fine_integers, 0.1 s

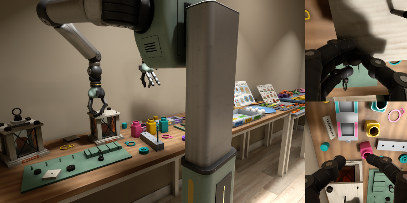R 478 -198 324, -1 0 -100, -100 7 1, 29, tips 0 -24 145, 23 102 129, 0 23 146, -23 101 131. L 515 144 191, 0 0 -100, -29 -96 0, 19, tips 0 16 144, 23 -11 145, 0 -20 148, -23 -10 144. Base. Camera -417 543 426, 74 -65 -18, -66 -75 -2
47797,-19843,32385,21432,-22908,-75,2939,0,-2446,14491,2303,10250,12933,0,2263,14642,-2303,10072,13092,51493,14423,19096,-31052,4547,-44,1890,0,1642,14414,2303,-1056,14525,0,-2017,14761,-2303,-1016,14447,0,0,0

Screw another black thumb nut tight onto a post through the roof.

47782,-19845,32363,21438,-22914,-86,2978,0,-2499,14476,2303,10168,12974,0,2240,14638,-2303,10350,12831,51301,14320,18920,-28934,12182,-41,366,0,1342,14314,2303,-1155,14520,0,-909,14357,-2303,-1103,14537,1,-5,2
